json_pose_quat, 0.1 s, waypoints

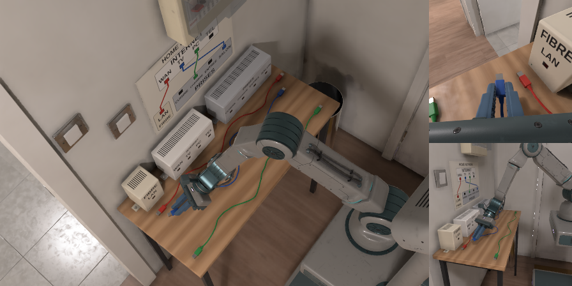R 585 322 69, 32 70 -63, 91 -42 0, 14. Base. Camera 4 608 1574, 37 -32 -87, -77 -63 -10
{"arm": {"position": [0.585, 0.322, 0.069], "rotation": [0.231, -0.760, -0.489, -0.361], "gripper": 0.014}, "base": [0.000, 0.000, 0.000]}

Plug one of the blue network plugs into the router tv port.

{"arm": {"position": [0.585, 0.295, 0.072], "rotation": [0.200, -0.798, -0.424, -0.379], "gripper": 0.000}}
